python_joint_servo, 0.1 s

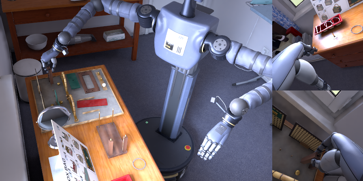R joints 65 84 -85 91 55 -44 56, 509 -575 137, 0 0 -100, 86 -50 0, 5, tips 15 31 124, 16 60 125, 6 44 66, -10 41 58, -21 40 53. L joints 46 94 -57 117 76 -44 20, 461 419 223, 0 0 -100, -99 17 0, 96, tips 15 12 123, 21 -106 124, 4 -106 125, -13 -107 122, -28 -104 102. Torso joints 761. Base. Camera 1311 552 1202, -63 -40 -67, -60 79 9
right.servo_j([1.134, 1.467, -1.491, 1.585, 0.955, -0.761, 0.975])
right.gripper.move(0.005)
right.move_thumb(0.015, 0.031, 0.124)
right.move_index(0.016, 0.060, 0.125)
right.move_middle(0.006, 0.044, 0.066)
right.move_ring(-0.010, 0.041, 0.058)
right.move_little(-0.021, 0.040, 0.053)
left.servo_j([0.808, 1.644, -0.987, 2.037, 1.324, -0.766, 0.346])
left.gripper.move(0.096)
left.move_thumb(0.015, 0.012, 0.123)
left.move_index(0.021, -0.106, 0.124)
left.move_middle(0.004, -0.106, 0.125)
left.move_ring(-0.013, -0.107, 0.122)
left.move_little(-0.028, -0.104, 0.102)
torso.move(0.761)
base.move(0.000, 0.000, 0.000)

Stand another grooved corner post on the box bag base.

right.servo_j([1.180, 1.505, -1.439, 1.689, 1.000, -0.849, 0.906])
right.gripper.move(0.000)
right.move_thumb(0.015, 0.040, 0.122)
right.move_index(0.017, 0.052, 0.123)
right.move_middle(0.006, 0.044, 0.064)
right.move_ring(-0.010, 0.041, 0.057)
right.move_little(-0.021, 0.041, 0.052)
left.servo_j([0.807, 1.643, -0.987, 2.036, 1.325, -0.766, 0.345])
